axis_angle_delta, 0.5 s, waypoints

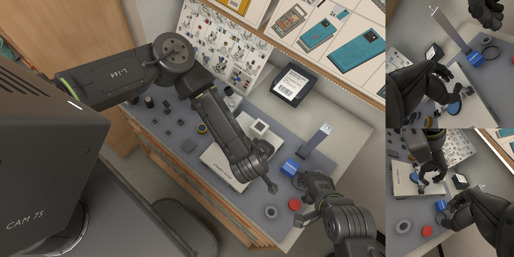R 423 -232 169, 0 0 -100, 76 65 0, 23, tips 12 22 104, 18 58 105, 3 58 105, -10 58 102, -23 60 92. L 432 -93 120, -3 5 -100, -100 -4 3, 37, tips 13 -14 105, 20 -64 105, 6 -64 105, -8 -35 50, -18 -34 46. Base. Camera 144 -141 883, 28 32 -91, 68 -73 -5

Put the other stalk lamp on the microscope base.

right position: 0.0 0.0 0.0; gripper: 2.4; thumb: 0.0 0.0 0.0; middle: 0.0 0.0 0.0; ring: 0.0 0.0 0.0; little: 0.0 0.0 0.0
left position: -1.7 18.0 0.8; rotation: -0.72 -0.32 -0.62 1.5; gripper: 4.0; thumb: 0.0 0.1 0.0; index: 0.0 -0.2 0.0; middle: 0.0 -0.2 0.0; ring: 0.0 0.1 0.5; little: 0.0 0.1 0.4
